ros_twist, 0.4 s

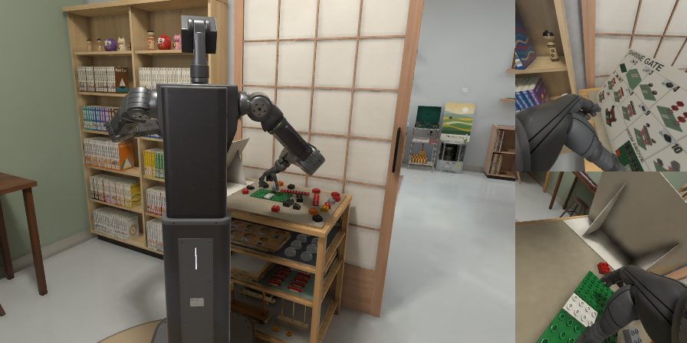R 452 -300 69, 0 0 -100, 50 86 0, 81, tips 13 -10 103, 20 89 104, 5 89 105, -8 34 55, -18 33 50. L 587 118 218, -38 -53 -76, -88 45 13, 81, tips 13 10 103, 18 -89 104, 3 -90 105, -11 -90 102, -24 -88 86. Base. Camera -1167 -127 578, 96 -7 -25, -6 -100 3

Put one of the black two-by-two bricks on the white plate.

right_twist: {linear: {x: -0.089, y: -0.054, z: 0.049}, angular: {x: 0.00, y: 0.00, z: -0.18}}
right_gripper: {position: 0.051}
right_thumb: {thumb_x: -0.001, thumb_y: 0.053, thumb_z: 0.002}
right_index: {index_x: 0.000, index_y: -0.044, index_z: 0.003}
right_middle: {middle_x: 0.000, middle_y: -0.044, middle_z: -0.001}
right_ring: {ring_x: 0.000, ring_y: 0.000, ring_z: 0.000}
right_little: {little_x: 0.000, little_y: 0.000, little_z: 0.000}
left_twist: {linear: {x: 0.000, y: 0.000, z: 0.000}, angular: {x: 0.00, y: 0.00, z: 0.00}}
left_gripper: {position: 0.081}
left_thumb: {thumb_x: 0.000, thumb_y: 0.000, thumb_z: 0.000}
left_index: {index_x: 0.000, index_y: 0.000, index_z: 0.000}
left_middle: {middle_x: 0.000, middle_y: 0.000, middle_z: 0.000}
left_ring: {ring_x: 0.000, ring_y: 0.000, ring_z: 0.000}
left_little: {little_x: 0.000, little_y: 0.000, little_z: 0.000}
cmd_vel: {linear: {x: 0.000, y: 0.000}, angular: {z: 0.000}}
